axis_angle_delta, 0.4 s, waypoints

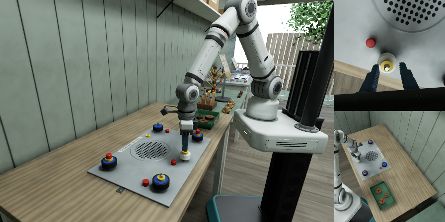R 469 248 68, 0 -1 -100, 0 -100 1, 39. Base. Camera 525 929 448, 3 -95 -32, -100 -3 2

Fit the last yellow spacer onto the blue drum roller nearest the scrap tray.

position: 10.1 -11.5 -0.5; rotation: 0.22 0.53 -0.82 0.1
base: 0.0 0.0 0.0
